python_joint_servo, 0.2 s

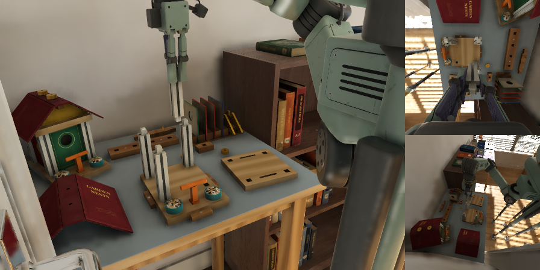R joints 39 116 -61 101 122 -110 -15, 612 135 281, 1 0 -100, 100 -1 1, 23. Torso joints 594. Base. Camera -29 385 432, 82 -40 -41, -46 -89 -4
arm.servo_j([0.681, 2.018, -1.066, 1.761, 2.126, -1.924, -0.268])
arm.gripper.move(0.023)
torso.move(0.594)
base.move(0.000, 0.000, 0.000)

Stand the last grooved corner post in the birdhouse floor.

arm.servo_j([0.769, 1.956, -1.044, 1.966, 2.151, -1.865, -0.175])
arm.gripper.move(0.000)
